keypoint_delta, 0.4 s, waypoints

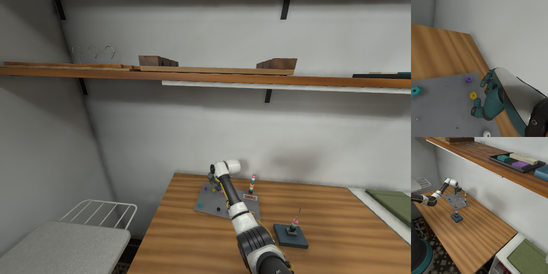R 64 587 638, 0 100 0, -50 0 87, 17, tips 17 24 106, 17 70 108, 7 43 74, -10 40 66, -21 39 60. Base. Camera 628, 1 40 92, 100 -3 0

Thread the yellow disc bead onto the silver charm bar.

R502536499503501497499501505t500500500m500500499r500500500l500500500 B500500500
